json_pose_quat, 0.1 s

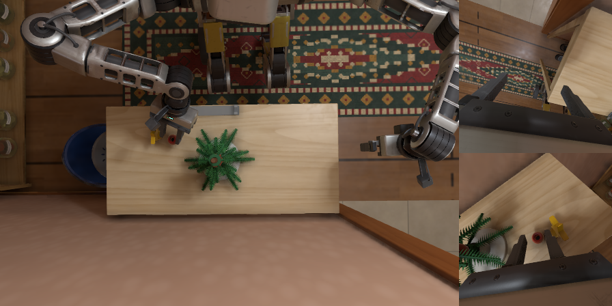R 407 -244 865, 51 -28 -81, -48 -88 0, 37. L 476 318 922, 0 0 -100, 0 -100 0, 110. Camera 478 -62 1836, -1 -2 -100, 7 100 -3
{"right": {"position": [0.407, -0.244, 0.865], "rotation": [0.077, 0.922, -0.233, 0.299], "gripper": 0.037}, "left": {"position": [0.476, 0.318, 0.922], "rotation": [0.000, 1.000, 0.000, 0.000], "gripper": 0.110}}

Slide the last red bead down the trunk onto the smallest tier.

{"right": {"position": [0.407, -0.244, 0.863], "rotation": [0.077, 0.923, -0.233, 0.297]}, "left": {"position": [0.476, 0.318, 0.923]}}
